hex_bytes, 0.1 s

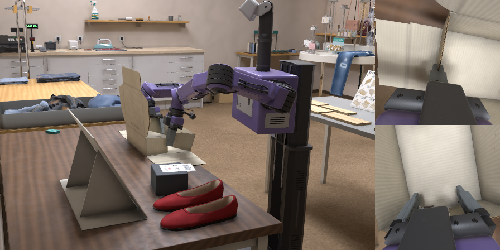R -164 543 2064, 16 91 -38, -92 0 -40, 94. L -71 527 1827, -21 97 -9, -40 0 92, 2. Base. Camera 1379, 0 24 97, 100 -2 0

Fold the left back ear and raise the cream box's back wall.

8088128338008008000107F08018108047FF7F9FFF800800800
